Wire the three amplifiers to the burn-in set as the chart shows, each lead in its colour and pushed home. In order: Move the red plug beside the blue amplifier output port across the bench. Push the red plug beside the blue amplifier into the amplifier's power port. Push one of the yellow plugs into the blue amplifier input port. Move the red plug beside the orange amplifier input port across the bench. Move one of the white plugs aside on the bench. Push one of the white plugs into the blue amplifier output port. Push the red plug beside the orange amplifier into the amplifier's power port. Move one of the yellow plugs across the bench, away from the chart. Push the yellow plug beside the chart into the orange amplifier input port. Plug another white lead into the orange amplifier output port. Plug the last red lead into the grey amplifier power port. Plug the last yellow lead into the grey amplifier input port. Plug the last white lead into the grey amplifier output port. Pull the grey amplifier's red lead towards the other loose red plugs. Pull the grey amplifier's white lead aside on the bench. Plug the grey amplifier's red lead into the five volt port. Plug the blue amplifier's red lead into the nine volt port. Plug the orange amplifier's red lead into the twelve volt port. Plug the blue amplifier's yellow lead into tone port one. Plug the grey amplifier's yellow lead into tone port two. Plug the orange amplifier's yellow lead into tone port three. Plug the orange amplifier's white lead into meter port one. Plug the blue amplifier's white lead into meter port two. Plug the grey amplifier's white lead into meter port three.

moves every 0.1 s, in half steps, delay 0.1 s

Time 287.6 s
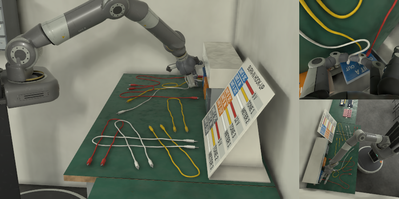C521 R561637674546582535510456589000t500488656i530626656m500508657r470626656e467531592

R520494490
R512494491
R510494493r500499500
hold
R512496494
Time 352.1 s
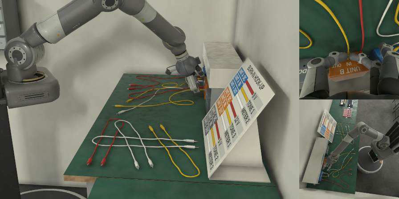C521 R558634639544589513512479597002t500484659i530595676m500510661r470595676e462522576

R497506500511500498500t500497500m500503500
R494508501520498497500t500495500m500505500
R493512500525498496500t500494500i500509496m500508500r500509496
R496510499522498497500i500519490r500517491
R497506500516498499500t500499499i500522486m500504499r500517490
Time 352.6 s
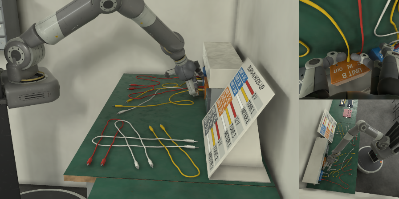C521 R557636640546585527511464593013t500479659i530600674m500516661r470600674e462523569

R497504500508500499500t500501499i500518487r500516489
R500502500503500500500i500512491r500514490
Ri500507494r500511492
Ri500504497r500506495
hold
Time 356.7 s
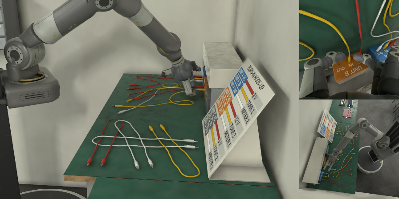C521 R552633638546583531511459591020t500478658i530621660m500521660r470623659e460520564

R463488427493522502500
R465492411493528502500
R462496401494532505500r500503497e453450512
R463496397494532505500e456460505
R464498395494532505500
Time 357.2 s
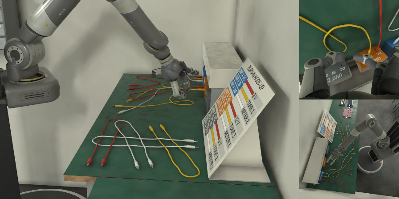C521 R541630615550585516534464587020t500478658i530625657m500520660r470622659e446504568

R463502397492532507500
R463502400492532507500
R464502398495534506500
R464502398495534506500
R464504395494532508500
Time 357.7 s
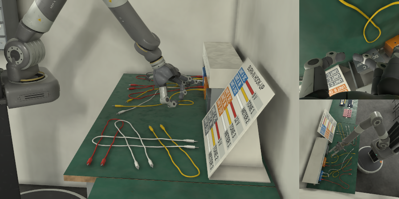C521 R531630586548588496561470574020t500478658i530625657m500520660r470622659e436496569

R465504396494532508500
R467502398497534508500e486494475
R468502396497534508500
R468502393497532508500
R468502396497532508500
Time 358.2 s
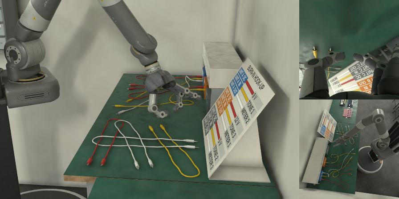C521 R521631556537591480583477551020t500478658i530625657m500520660r470622659e431494563

R470502397497534508500
R471502396498534509500
R469502394498532509500
R471500393500532507500
R471502393500534507500e500516457
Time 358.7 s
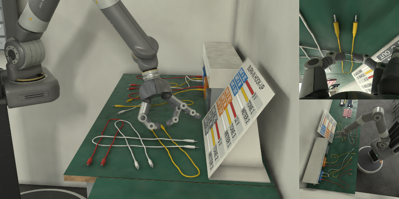C521 R512632526522592469596485523020t500478658i530625657m500520660r470622659e430495556

R471502393501534508500
R471502396501532508500
R473500400500532507500
R476500412501528506500
R481500426502524504500
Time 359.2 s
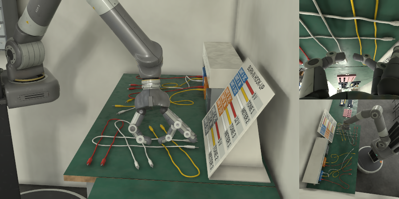C521 R504632497505594466599491491020t500478658i530625657m500520660r470622659e431500544

R483500442502518504500
R490502457500512503500
R493500472499508502500
R495500486499506502500
R498500493
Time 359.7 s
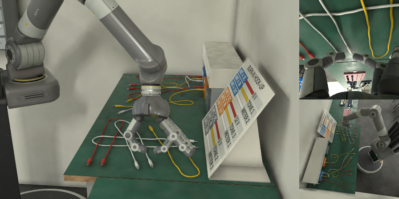C521 R500633485498594467597495477020t500478658i530625657m500520660r470622659e432504538

hold
hold
hold
hold
R502506501500498500500
R502514501500496500500
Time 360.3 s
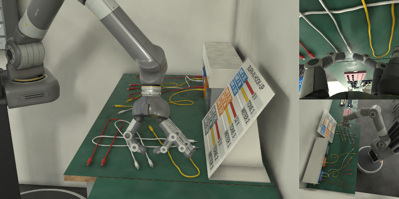C521 R500633484497594467597495477020t500478658i530625657m500520660r470622659e432504538

R502522501500496500500
R502524501500496500500
R503522500
R500520500
R500514500
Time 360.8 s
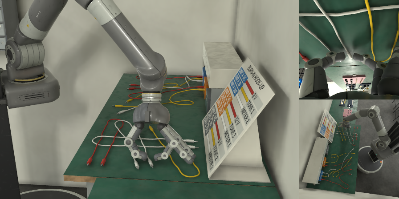C521 R501639484498594467598495480020t500478658i530625657m500520660r470622659e435507537

R500506500
hold
hold
hold
Rt500502500m500497500r500502498
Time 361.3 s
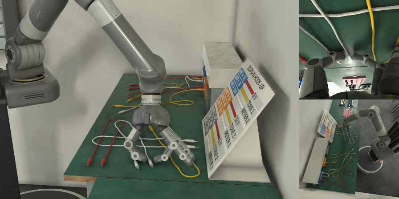C521 R500640484499594467598495480019t500478658i530625656m500520660r470622659e435508536

Rt500505500m500495500
Rm500495500
Rt500504500m500495500r500503497
Rt500504500m500495500
Rm500495500
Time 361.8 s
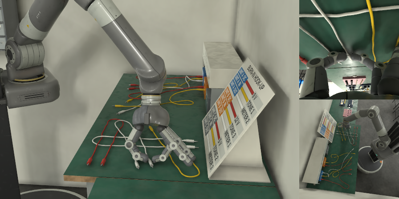C521 R500640484499594467598494480009t500482658i530625656m500514660r470621660e435508536

Rt500504500m500495500
Rt500501500m500499500
Rt500504497i500497503m500491495r500503497
Rt500511493i500493506m500482488r500499500
R500502500t500510494i500493506r500497502
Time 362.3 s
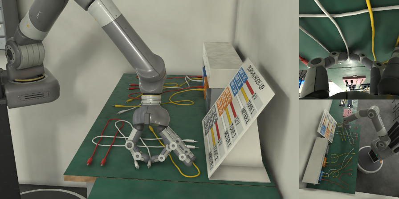C521 R501640484499594467598494480003t500484658i530625657m500510660r470620661e435508536

R500500500t500511494i500492506m500482489r500497503
R499496502t500512493i500493506m500481488r500499501
R498490506i500492506m500480488r500499500
R499486512t500513492i500492506m500480487r500498501
R502482514t500514492i500492506m500479486r500498502e492490504
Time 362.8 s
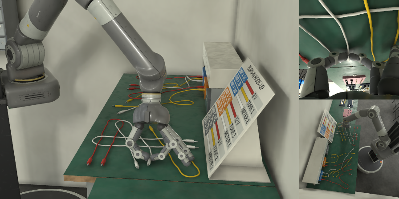C521 R501638485499594467598494480002t500484658i530618663m500510660r470613667e435507537

R503480512i500492505r500493505
R501482508t500511494i500492505m500484490r500492505
R502486504t500509495i500492505m500486492r500494504
R502492501i500492505r500496502
Ri500492505r500497502
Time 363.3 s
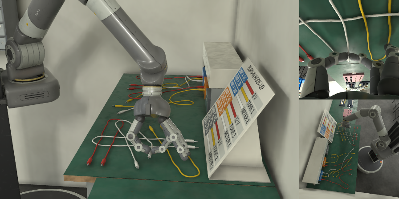C521 R501634487498594467598495480002t500485659i530606670m500510661r470605672e433504539

Ri500491504
Ri500494503r500497501
Ri500495502r500499500
hold
Rr500497501
R498498506501494498500
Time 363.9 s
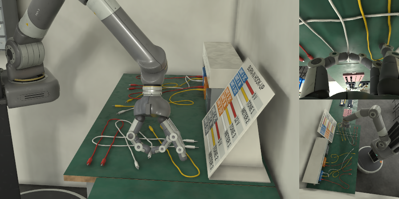C521 R501634487498594467598495480002t500485659i530595676m500510661r470601673e433504539

R496496512500486497500r500496502
R492494517501476496500t500509494m500485491r500496502
R492494524501468496500
R493494530500458493500t500511493m500483489
R497492538502450491500t500513492m500480487r500499500
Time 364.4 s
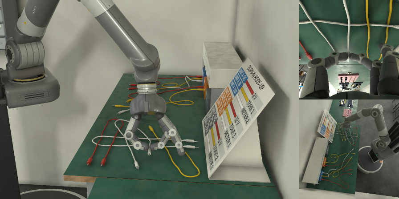C521 R500633491506594468600492497002t500485659i530595676m500510661r470596676e428500540

R504492548504442491500t500514491m500478485
R515492556506438492500t500516490m500475483
R528492569506436492500t500517488m500473480e456500462
R539494582509436492500
R544496588510442493500
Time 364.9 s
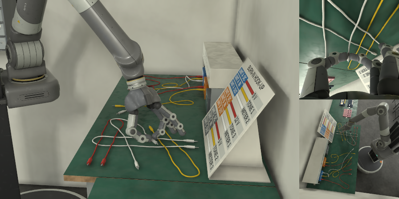C521 R504631506529594481585484551002t500485659i530595676m500510661r470594676e416496536

R548496596510450493500
R546496602509458494500
R542496604508462496500
R539496604508468496500
R535496606510472497500
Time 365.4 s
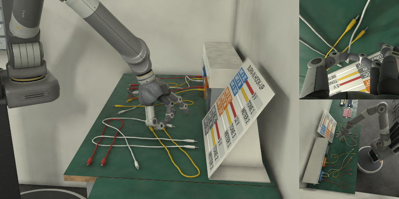C521 R516629534538593504552476582002t500485659i530595676m500510661r470595676e415501527

R531496608510476497500t500517489m500474481
R529496607510478497500t500513491i500497501m500479485r500497501
R527498610508480499500t500510493m500483489
R524498608507484498500t500509494i500498501m500485491r500498501e539516512
R520496610507486498500i500501500m500486492r500501500
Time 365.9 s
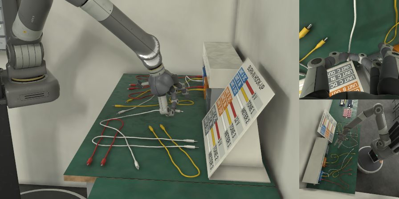C521 R525628564536591520531468589002t500485659i530593677m500510661r470593677e424506527

R518494609507486498500m500486491
R517496610507488500500
R516498612507490500500
R514496611507490498500
R511496611507490498500i500501500r500501500
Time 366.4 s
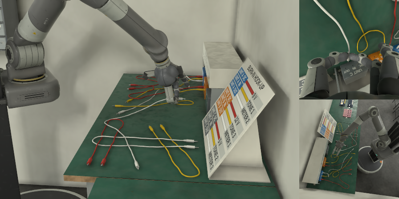C521 R530628596534589529520463590002t500485659i530594677m500510661r470594677e436509535

R510496610506492499500t500511493m500483488
R513496610506494499500t500509494i500499500m500486491r500499500
R525498596506494499500i500499500r500499500
R543502572506496499500t500511493m500483489
R558510539m500482488
